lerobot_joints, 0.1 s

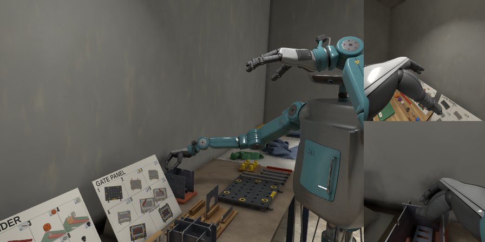R joints 24 52 -5 58 74 -30 27, 572 -586 152, 56 42 -71, 66 -75 8, 18, tips 15 30 124, 21 63 125, 4 63 125. L joints 93 42 -28 121 60 -91 96, 459 149 671, 47 -73 -49, -88 -36 -30, 96, tips 15 12 123, 21 -106 124, 4 -106 125. Torso joints 381. Camera 915 992 686, -25 -95 -17, -97 25 1
{"right_j1.pos": 23.9, "right_j2.pos": 51.7, "right_j3.pos": -5.0, "right_j4.pos": 58.3, "right_j5.pos": 74.2, "right_j6.pos": -30.0, "right_j7.pos": 26.6, "right_grip.pos": 18, "right_thumb_x.pos": 15.4, "right_thumb_y.pos": 30.3, "right_thumb_z.pos": 124.1, "right_index_x.pos": 20.6, "right_index_y.pos": 62.7, "right_index_z.pos": 125.2, "right_middle_x.pos": 3.7, "right_middle_y.pos": 63.3, "right_middle_z.pos": 125.2, "left_j1.pos": 93.0, "left_j2.pos": 42.1, "left_j3.pos": -28.3, "left_j4.pos": 121.5, "left_j5.pos": 60.1, "left_j6.pos": -90.5, "left_j7.pos": 96.4, "left_grip.pos": 100, "left_thumb_x.pos": 15.1, "left_thumb_y.pos": 11.9, "left_thumb_z.pos": 123.1, "left_index_x.pos": 21.2, "left_index_y.pos": -105.6, "left_index_z.pos": 124.3, "left_middle_x.pos": 4.1, "left_middle_y.pos": -106.1, "left_middle_z.pos": 125.3, "t1.pos": 380.9}

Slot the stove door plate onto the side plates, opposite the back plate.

{"right_j1.pos": 14.8, "right_j2.pos": 55.3, "right_j3.pos": -2.6, "right_j4.pos": 72.9, "right_j5.pos": 63.1, "right_j6.pos": -30.4, "right_j7.pos": 45.4, "right_grip.pos": 18, "right_thumb_x.pos": 15.4, "right_thumb_y.pos": 30.2, "right_thumb_z.pos": 124.1, "right_index_x.pos": 20.6, "right_index_y.pos": 62.6, "right_index_z.pos": 125.2, "right_middle_x.pos": 3.6, "right_middle_y.pos": 63.3, "right_middle_z.pos": 125.1, "left_j1.pos": 93.0, "left_j2.pos": 42.1, "left_j3.pos": -28.3, "left_j4.pos": 121.5, "left_j5.pos": 60.2, "left_j6.pos": -90.6, "left_j7.pos": 96.4, "left_grip.pos": 100, "left_thumb_x.pos": 15.1, "left_thumb_y.pos": 11.9, "left_thumb_z.pos": 123.1, "left_index_x.pos": 21.2, "left_index_y.pos": -105.6, "left_index_z.pos": 124.3, "left_middle_x.pos": 4.1, "left_middle_y.pos": -106.1, "left_middle_z.pos": 125.3, "t1.pos": 380.9}
